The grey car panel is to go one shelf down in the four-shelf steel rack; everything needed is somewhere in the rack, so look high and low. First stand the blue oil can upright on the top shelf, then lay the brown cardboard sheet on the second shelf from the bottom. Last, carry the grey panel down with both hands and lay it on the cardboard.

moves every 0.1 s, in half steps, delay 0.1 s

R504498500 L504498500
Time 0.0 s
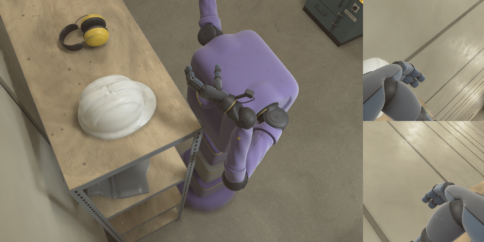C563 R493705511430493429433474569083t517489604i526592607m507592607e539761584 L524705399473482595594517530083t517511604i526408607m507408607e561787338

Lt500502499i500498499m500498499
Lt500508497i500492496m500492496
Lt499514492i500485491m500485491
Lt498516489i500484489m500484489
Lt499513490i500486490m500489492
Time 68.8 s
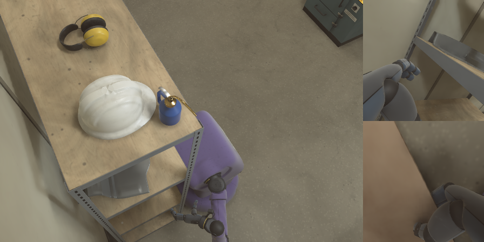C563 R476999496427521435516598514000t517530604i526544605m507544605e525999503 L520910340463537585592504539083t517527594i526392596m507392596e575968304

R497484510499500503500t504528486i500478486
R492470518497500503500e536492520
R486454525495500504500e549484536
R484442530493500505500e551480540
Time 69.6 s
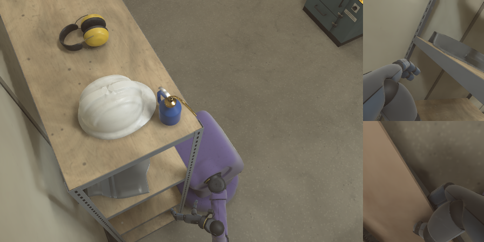C563 R472999505426515435511599510000t517529604i526543605m507543605e539999513 L520910340463537585592504539083t517527594i526392596m507392596e575968304

R492448549495502504500
R493448551495502504500
R493450552495500504500
R495450552496500506500
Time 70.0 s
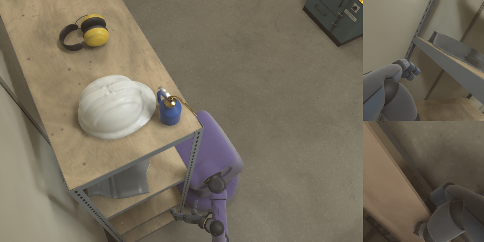C563 R470999516425512435509599508000t517529604i526542605m507542605e544999520 L520910340463537585592504539083t517527594i526392596m507392596e575968304

R495450552496500506500
R494452550495502504500i500481487m500491495
R495456545495502504500
R496464538495500504500
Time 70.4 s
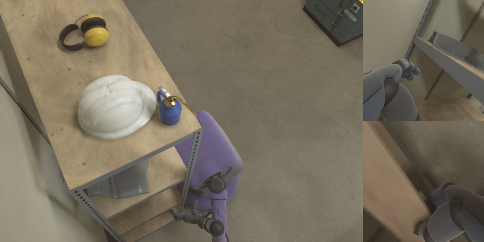C563 R468999527424508435506600505000t517529604i526542605m507542605e547999526 L520910340463537585592504539083t517527594i526392596m507392596e575968304

R498478522
hold
hold
R500498500
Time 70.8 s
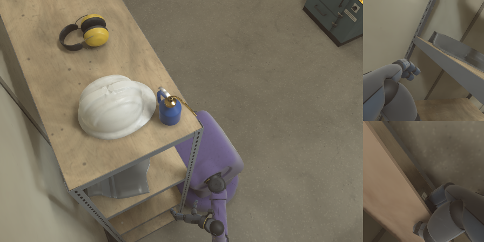C563 R468999532424506435504600504000t517529604i526542605m507542605e548999529 L520910340463537585592504539083t517527594i526392596m507392596e575968304

R501496502
R506486515
R512474530
R517462547
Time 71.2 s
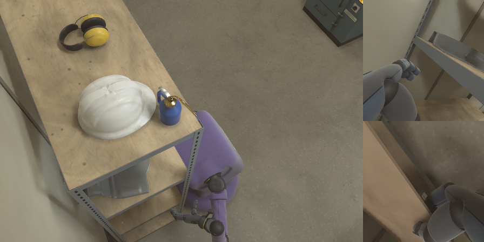C563 R469999534424506435504600504000t517529604i526542605m507542605e548999530 L520910340463537585592504539083t517527594i526392596m507392596e575968304

R521452556
R522448560498498501500
R523446562
R525446566
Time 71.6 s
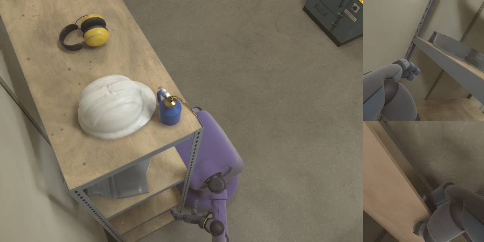C563 R473999546425506435504600504000t517529604i526542605m507542605e551999535 L520910340463537585592504539083t517527594i526392596m507392596e575968304

R526448565498498501500
R530450563498496501500
R532452563500496500500
R538454562501492502500
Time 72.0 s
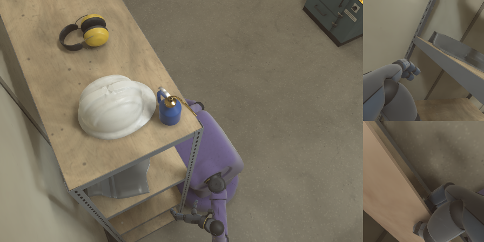C563 R479999560426506433505600503000t517529604i526542605m507542605e553999542 L520910340463537585592504539083t517527594i526392596m507392596e575968304

R546458561498490501500
R549464558498488501500
R552470554498486501500
R547474546499486503500
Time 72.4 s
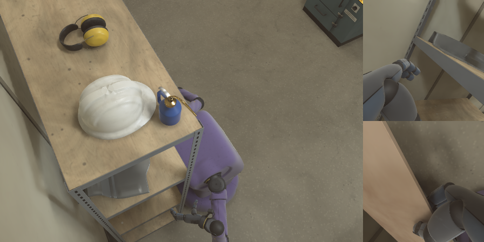C563 R489999572431506428504600504000t517529604i526542605m507542605e553999548 L520910340463537585592504539083t517527594i526392596m507392596e575968304

R538480534501488502500
R521488520
R507494508498496501500
hold
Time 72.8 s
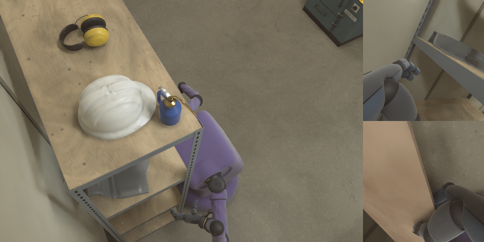C563 R495999578435506424503600505000t517529604i526542605m507542605e550999552 L520910340463537585592504539083t517527594i526392596m507392596e575968304

Rt504531483i500482488m500491496
R498498501
R491490510499496498500
R483480522501496497500
R476472531504494498500
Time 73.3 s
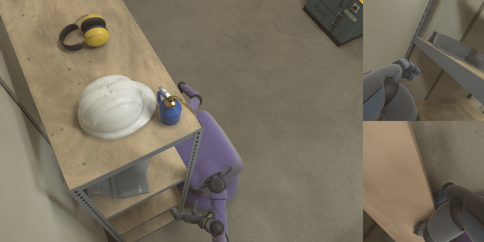C563 R495999579436505423504600504000t517529604i526542605m507542605e548999553 L520910340463537585592504539083t517527594i526392596m507392596e575968304

R475470534504494498500
R481464532501490497500
R487458527501486497500
R493456520499484498500
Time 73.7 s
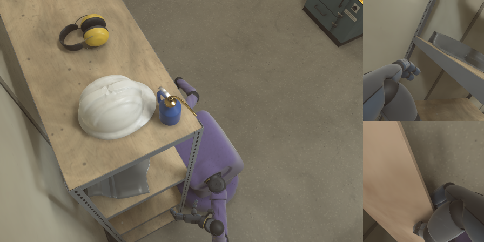C563 R490999586440509421505600507000t517529604i526542605m507542605e543999558 L520910340463537585592504539083t517527594i526392596m507392596e575968304

R499458513499484498500
R500462511499484498500
R501468508499484498500
R500480506
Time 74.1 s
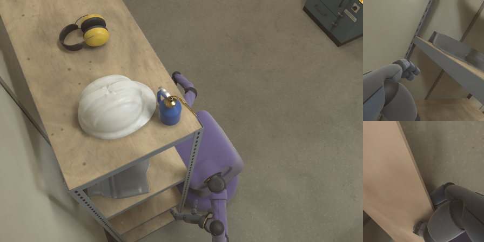C563 R489999589449510415506599508000t517529604i526542605m507542605e538995562 L520910340463537585592504539083t517527594i526392596m507392596e575968304

hold
hold
hold
R502496499 L503496501
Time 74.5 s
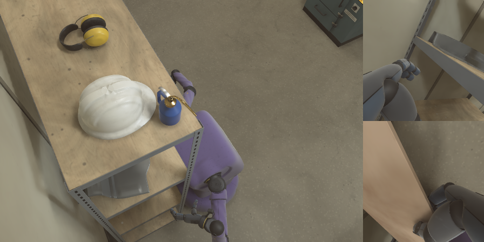C563 R489999590453511413507599509000t517529604i526542605m507542605e537993563 L520910340463537585592504539083t517527594i526392596m507392596e575968304

R502488499e507492501 L505488502e505490502
R501480502e510486503 L507478501e512478504
R503470501e512480504 L508468503e514468507
R502462499498500501500e517474504 L503460503e512462508
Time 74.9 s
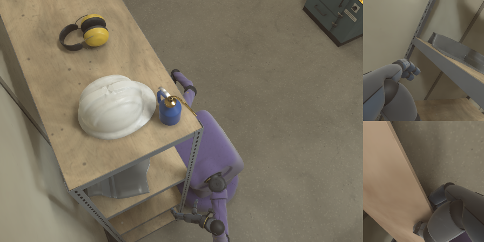C563 R489999590453510413506599508000t517529604i526542605m507542605e538992564 L521908340463537585592504539083t517527594i526392596m507392596e576966305

R500454500e521468504 L505450502e508454510
R501450502e521466504 L503448501500500500500e504452509
R501450502499500503500e519464505 L503450501e504454509
R503456501e517466506 L503456501e506458509
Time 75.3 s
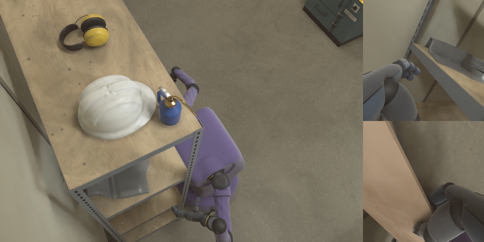C563 R489999590452510413506599508000t517529604i526542605m507543605e542985564 L521898340463537585592504539083t517527594i526392596m507392596e578956306

R502460499e515470505 L503462501e506464509
R502460499e515470505 L503460501e506462509
R500460500e513470505 L503460501e506462509
R501464502e510472504 L502464499e506466509
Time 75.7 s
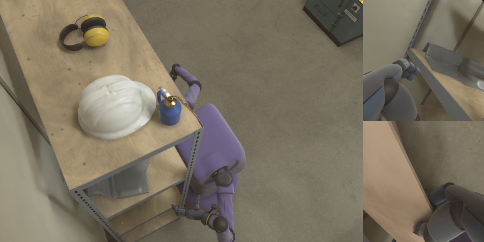C563 R489999590452510413505600508000t517529604i526542605m507542605e546978566 L522889341463537585592504539083t517527594i526392596m507392596e580947308

R502464499e510472504 L502464499e506466509
R502458499e513468505 L503458501e504460509
R503456501e513466505 L503458501e504458509
R501458502e511466506 L501460502e506460509
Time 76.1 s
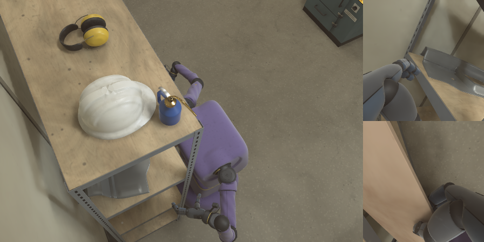C563 R489999590452509413505600508000t517529604i526542605m507542605e549971567 L522881340463537585592504539083t517527594i526392596m507392596e581939310

R500460500e511468506 L501460502e503462507
R500466500e508474503 L502466499e503468507
R503462501e510472503 L502464499e501464508
R502458499e510468504 L503460501e504462509
